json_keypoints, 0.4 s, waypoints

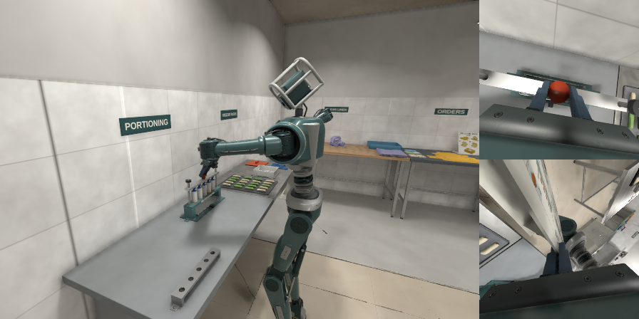R 107 -409 252, -40 61 -68, -87 -1 50, 2. L 548 79 216, 51 1 -86, 1 -100 -1, 38. Base. Camera -157 1169 638, 38 -89 -25, -92 -40 1
{"right": {"points": [155.3, -482.2, 334.3, 117.2, -408.6, 246.8, 97.7, -408.8, 258.0]}, "left": {"points": [486.6, 78.1, 319.8, 547.9, 50.3, 216.3, 547.4, 108.2, 216.6]}, "base": [0.0, 0.0, 0.000]}

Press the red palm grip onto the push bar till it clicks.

{"right": {"points": [156.6, -482.2, 334.4, 117.2, -408.6, 247.7, 99.6, -408.8, 257.9]}, "left": {"points": [488.1, 77.5, 303.0, 547.9, 56.1, 198.7, 547.6, 102.1, 199.2]}}
